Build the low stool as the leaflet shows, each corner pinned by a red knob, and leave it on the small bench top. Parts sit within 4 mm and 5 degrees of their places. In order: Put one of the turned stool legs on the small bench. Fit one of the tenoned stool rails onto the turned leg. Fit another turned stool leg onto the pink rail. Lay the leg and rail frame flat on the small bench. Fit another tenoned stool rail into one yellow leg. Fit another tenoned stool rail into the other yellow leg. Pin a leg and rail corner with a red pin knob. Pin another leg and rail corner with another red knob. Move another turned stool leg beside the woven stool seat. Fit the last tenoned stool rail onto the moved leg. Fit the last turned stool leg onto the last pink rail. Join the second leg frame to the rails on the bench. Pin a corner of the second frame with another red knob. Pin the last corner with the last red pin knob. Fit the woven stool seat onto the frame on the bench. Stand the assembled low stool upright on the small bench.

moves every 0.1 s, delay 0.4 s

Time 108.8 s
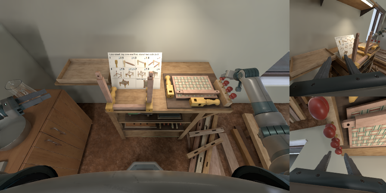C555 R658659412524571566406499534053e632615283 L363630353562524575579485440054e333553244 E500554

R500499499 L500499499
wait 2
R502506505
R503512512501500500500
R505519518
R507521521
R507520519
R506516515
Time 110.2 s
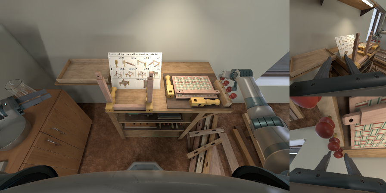C555 R661668421524571567406499534053e625614294 L363630353562524575579485440054e333553244 E500554

R501500499500500500460
R501500499500500500490
R501500499500500500490
R500500499500500500490
hold
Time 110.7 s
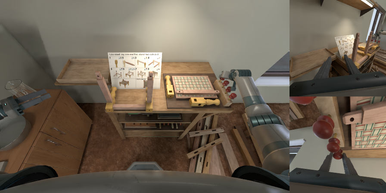C555 R661669422524571567406499534038e625614294 L363630353562524575579485440054e333553244 E500554

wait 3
R501487499
R501474499
R502459499
R499453498
R486456494501500497500
R470464488502500493500
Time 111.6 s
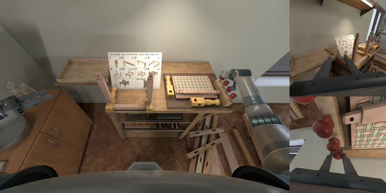C555 R661664422524571566406500534038e626613294 L363630353562524575579485440054e333553244 E500554

R452475481504500488500
R437481476505500485500
R427487473504499483500
R424489471503498482500e479530483
R423492470502497481500e477528487
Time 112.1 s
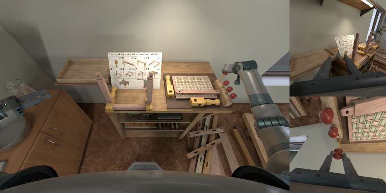C555 R653649419529568568406506534038e629614289 L363630353562524575579485440054e333553244 E500554

R423494468502496481500e475526490
R422497467500494480500
R423499466499492480500
R423502464498489480500
R423505463497487480500e477519492
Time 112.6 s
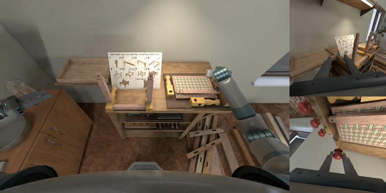C555 R622645407543556571410528532038e621627281 L363630353562524575579485440054e333553244 E500554

R424508461496486480500e479517492
R425509460496485480500e480515492
R425511459496483481500e480515490
R426513458497482481500e481515488
R427515457497481481500e482514487
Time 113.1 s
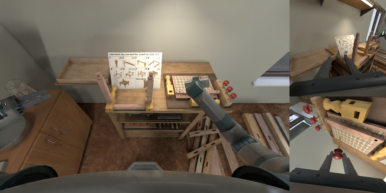C555 R586646391546544577419557515038e611635277 L363630353562524575579485440054e334553244 E500554

R427515457498480481500e482513487
R427516456499479482500e483513486
R427516456500479482500e482512487
R427516456502478482500e481512487
R426516456503478482500e480511488
